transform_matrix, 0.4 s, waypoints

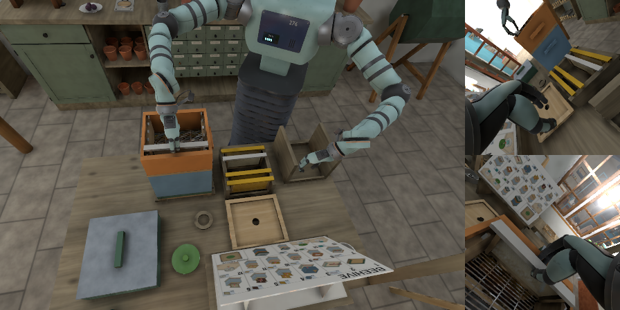R 641 -202 356, 1 0 -100, 88 47 1, 15, tips 12 26 104, 17 54 105, 3 54 105. L 489 260 264, 0 0 -100, -49 87 0, 31, tips 12 -18 104, 18 -61 105, 4 -61 105. Base. Camera 1032 82 985, -56 -12 -82, -33 94 8
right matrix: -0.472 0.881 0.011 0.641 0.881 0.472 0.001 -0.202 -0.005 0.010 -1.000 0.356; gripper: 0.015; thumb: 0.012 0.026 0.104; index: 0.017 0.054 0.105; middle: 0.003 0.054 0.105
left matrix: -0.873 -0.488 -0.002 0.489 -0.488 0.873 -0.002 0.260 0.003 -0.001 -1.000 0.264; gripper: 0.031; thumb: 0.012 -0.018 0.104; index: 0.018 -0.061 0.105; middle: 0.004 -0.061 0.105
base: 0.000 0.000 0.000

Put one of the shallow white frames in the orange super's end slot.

right matrix: -0.472 0.882 0.012 0.641 0.882 0.472 0.001 -0.202 -0.005 0.011 -1.000 0.348; gripper: 0.000; thumb: 0.014 0.040 0.100; index: 0.017 0.043 0.102; middle: 0.003 0.050 0.104
left matrix: -0.872 -0.489 -0.011 0.489 -0.489 0.872 -0.002 0.261 0.010 0.003 -1.000 0.264; thumb: 0.012 -0.017 0.104; middle: 0.003 -0.061 0.105
